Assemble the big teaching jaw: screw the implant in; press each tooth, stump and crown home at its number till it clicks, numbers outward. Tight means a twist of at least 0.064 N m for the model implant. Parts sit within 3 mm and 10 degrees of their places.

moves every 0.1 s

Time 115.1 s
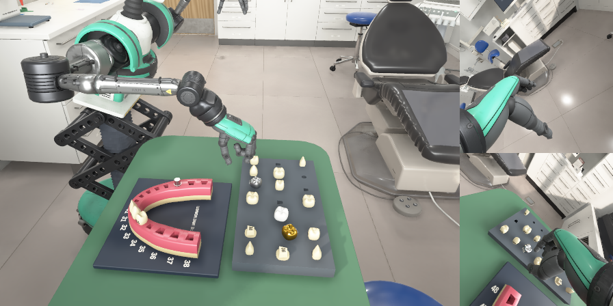C533 R507619425499600501600501509016t515525625i515569625m506543574r490540566l479539560e401572432 L503578659500600499401500511096t515512623i521394624m504394625r487393622l472396602e429592686

R550502525499506499500
R550502525499506499500e556555510
R550503526499506499500
R550504527499506499500
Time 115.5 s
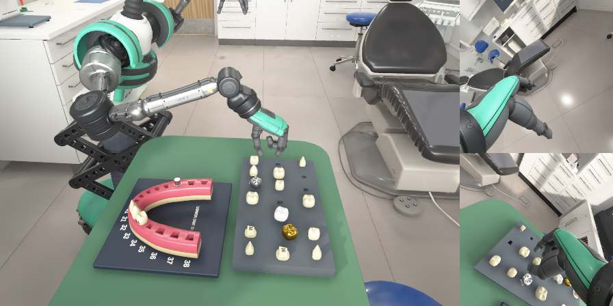C533 R528620435500600501600500500016t515525625i515569625m506543574r490540566l479539560e422595435 L503578659500600499401500511096t515512623i521394624m504394625r487393622l472396602e429592686

R549508527499505500500
R545510524499505500500
R538512520499504500500
R528513515499503499500
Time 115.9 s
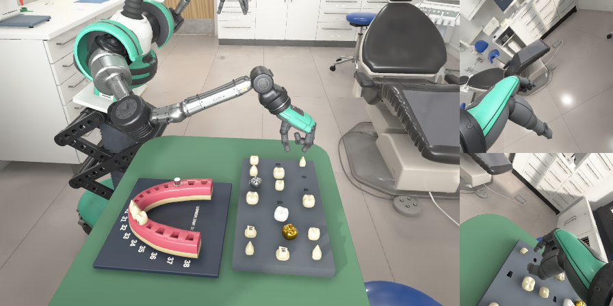C533 R546624445499600501600501493016t515525625i515569625m506543574r490540566l479539560e441601444 L503578659500600499401500511096t515512623i521394624m504394625r487393622l472396602e429592686

R517512509499502499500
R508510504
R503505501499501500500
hold
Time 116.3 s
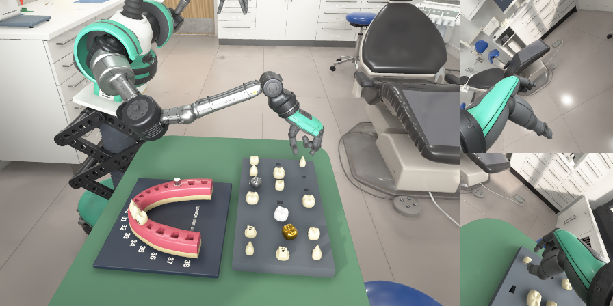C533 R551628447500600500600500491016t515525625i515569625m506543574r490540566l479539560e445602447 L503578659500600499401500511096t515512623i521394624m504394625r487393622l472396602e429592686

hold
hold
R500503499
R500508499
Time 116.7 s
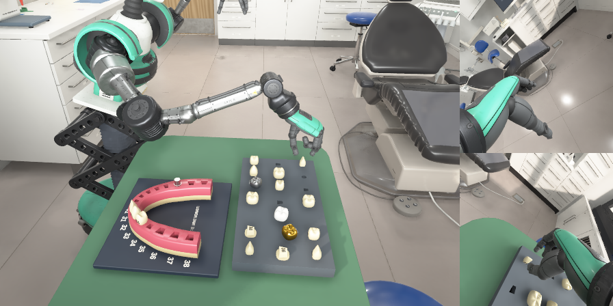C533 R551629447500600500600500491016t515525625i515569625m506543574r490540566l479539560e445602447 L503578659500600499401500511096t515512623i521394624m504394625r487393622l472396602e429592686

R500513499
R500515499
R500513499
R500509500
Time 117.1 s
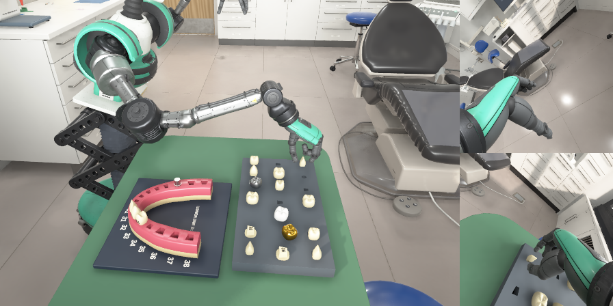C533 R551634447500600500600500491016t515525625i515569625m506543574r490540566l479539560e445604447 L503578659500600499401500511096t515512623i521394624m504394625r487393622l472396602e429592686

R500505500
hold
hold
Rt500504499i500499500
Rt500506499i500496500
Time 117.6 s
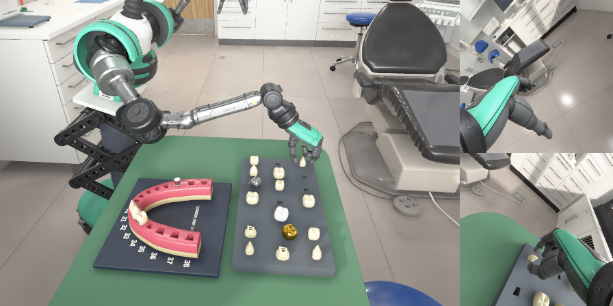C533 R551636447500600500600500491014t515527624i515569625m506543574r490540566l479539560e444605447 L503578659500600499401500511096t515512623i521394624m504394625r487393622l472396602e429592686

Rt500505500
Rt500503500i500496500
Rt500503500i500496500
Rt500504500i500496500
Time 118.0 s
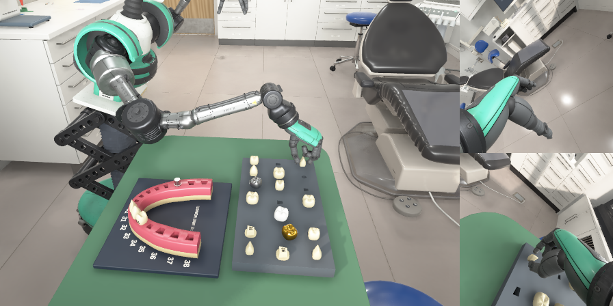C533 R551636447500600500600500491007t515531624i516563625m506543574r490540566l479539560e444605447 L503578659500600499401500511096t515512623i521394624m504394625r487393622l472396602e429592686

Ri500496500
Rt500504500i500496500
Rt500498500i500496500
Rt500498500i500495500
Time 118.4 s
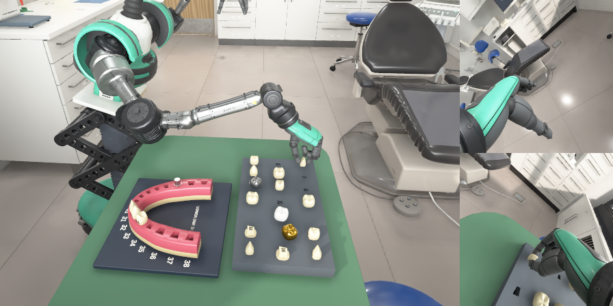C533 R551636447500600500600500491004t515532625i516559626m506543574r490540566l479539560e444604447 L503578659500600499401500511096t515512623i521394624m504394625r487393622l472396602e429592686

Rt500505499i500497499
Rt501513497i501492497m500500497r500500498l500500498
Rt502515496i502490496r500500497
R500499500i502488496m500500497l501500497
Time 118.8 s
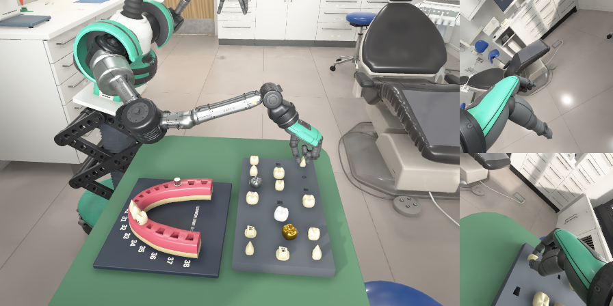C533 R551636447500600500600500491001t515534624i516558625m506544572r490540563l479539558e444604447 L503578659500600499401500511096t515512623i521394624m504394625r487393622l472396602e429592686

R500496500t501513496m500500497r500500497
R500490500t501514496m500500497r500500497l501501497
R500482500m500500497r500500497
R498472499t502514495i502488495m500500497r500500497l500500498
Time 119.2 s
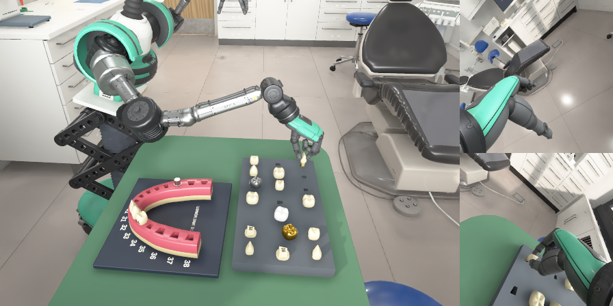C533 R551631447500600500600500491001t514535624i516558625m506544568r490540560l479540555e445603447 L503578659500600499401500511096t515512623i521394624m504394625r487393622l472396602e429592686

R493464498i502487495m500500497l500500498
R482460492500499500500t503514495m500500497r500501497l500500498e490485488
R471460487500498500500t503515495m500500497l500501498e480484482
R461469481500498500500t503516495i503486495
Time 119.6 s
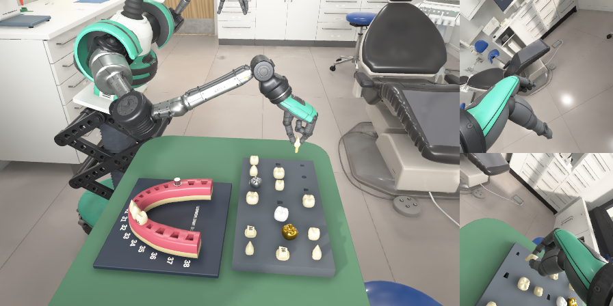C533 R543615443500600499600500492001t515535624i516557625m506544564r491541557l479540552e441598443 L503578659500600499401500511096t515512623i521394624m504394625r487393622l472396602e429592686

R454478478501497500500t503517494i503484494m500501498r499501499l500501499
R450489476l500501499
R448496475501498501500r499501499
R448500476500497501500r500501499l500501499
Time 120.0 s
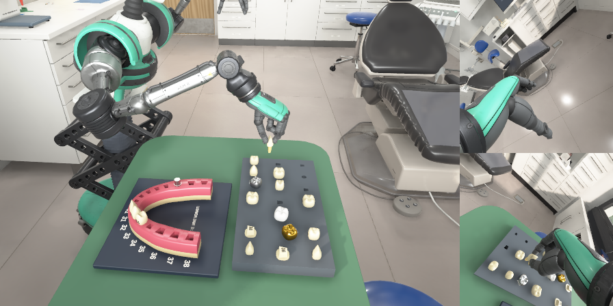C533 R523611433501600500600499495001t515535624i517557625m506545563r490542556l478541551e422592434 L503578659500600499401500511096t515512623i521394624m504394625r487393622l472396602e429592686

R448500476500497501500
R448500477501497501500e436426499
R448499477501498501500
R447499474501499500500
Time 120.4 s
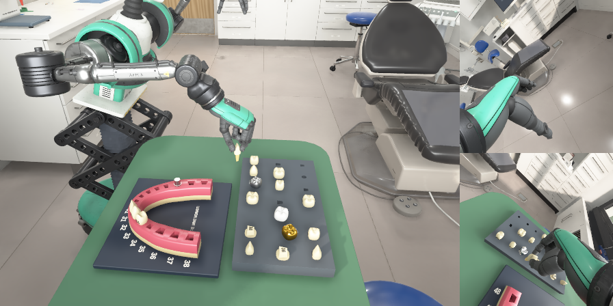C533 R502611424500600499600500499001t515535624i517557625m506545563r490543556l478542551e397566433 L503578659500600499401500511096t515512623i521394624m504394625r487393622l472396602e429592686

R447500474501498500500
R447500474
R448501475501498500500
R448501475501498500500
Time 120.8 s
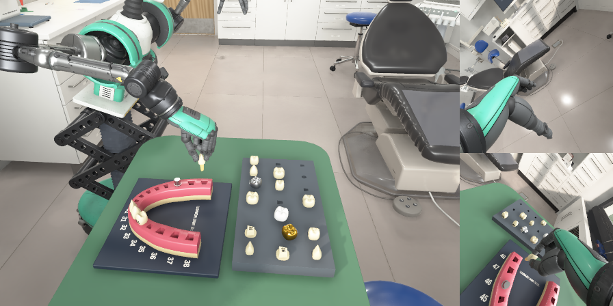C533 R481611414501600500600499502001t515535624i517557625m506545563r490543556l478542551e380556441 L503578659500600499401500511096t515512623i521394624m504394625r487393622l472396602e429592686

R448500475501497501500
R448500475
R448501475500498501500
R449502476500498500500
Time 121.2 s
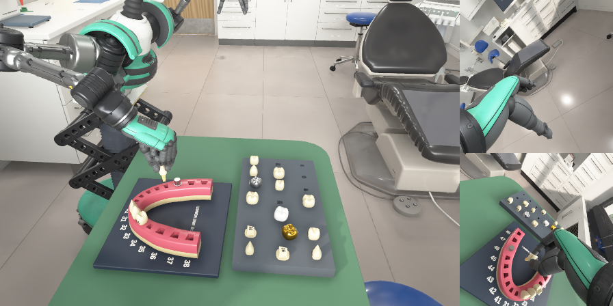C533 R460611404500600500600500505001t515535624i517557625m506545563r490543556l478542551e367556447 L503578659500600499401500511096t515512623i521394624m504394625r487393622l472396602e429592686

R451505477501498500500
R461512482501498501500t504517494
R474519488
R488521494500499501500
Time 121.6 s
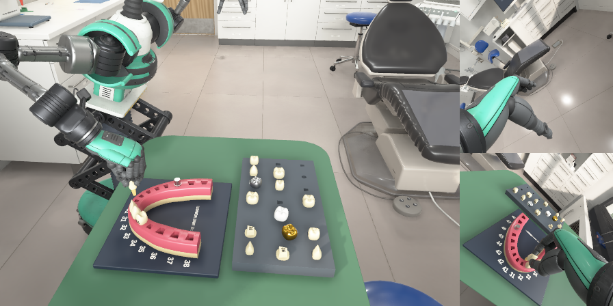C533 R446615398500600500600500507001t515535624i517557625m506545563r490543556l478542551e361560450 L503578659500600499401500511096t515512623i521394624m504394625r487393622l472396602e429592686

R496517498
R500510500
hold
R500500500
hold
R500500500500501500500
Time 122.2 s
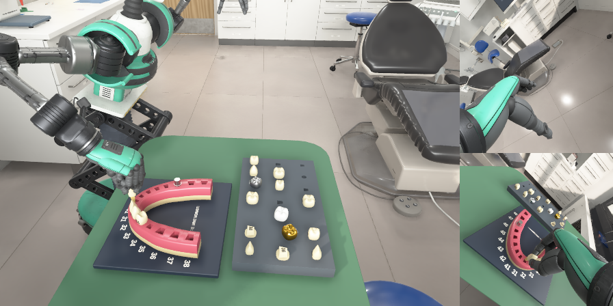C533 R445620397500600500600500507001t515535624i517557625m506545563r490543556l478542551e361561450 L503578659500600499401500511096t515512623i521394624m504394625r487393622l472396602e429592686

R500502498500504500500
R499505497500507500500
R499506497
R500506499
